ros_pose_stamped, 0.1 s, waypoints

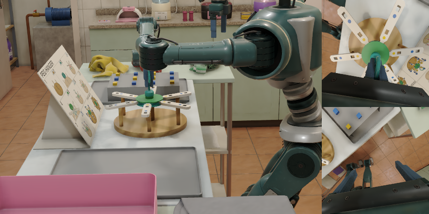R 364 -313 275, 0 0 -100, 0 -100 0, 110. L 480 108 160, 0 -1 -100, 84 54 0, 7. Base. Camera -362 1761 697, 41 -85 -32, -90 -43 -3
right_pose: {position: {x: 0.3641, y: -0.3131, z: 0.2748}, orientation: {x: -1.000, y: 0.000, z: 0.000, w: 0.001}}
right_gripper: {position: 0.1100}
left_pose: {position: {x: 0.4800, y: 0.1080, z: 0.1600}, orientation: {x: 0.482, y: 0.876, z: -0.002, w: 0.003}}
left_gripper: {position: 0.0071}
base: {forward: 0.0000, left: 0.0000, turn_left: 0.000}

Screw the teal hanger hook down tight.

right_pose: {position: {x: 0.3642, y: -0.3129, z: 0.2749}, orientation: {x: -1.000, y: 0.000, z: 0.000, w: 0.000}}
left_pose: {position: {x: 0.4802, y: 0.1087, z: 0.1589}, orientation: {x: 0.812, y: 0.584, z: -0.002, w: 0.002}}
left_gripper: {position: 0.0002}
base: {forward: -0.0007, left: 0.0001, turn_left: 0.001}
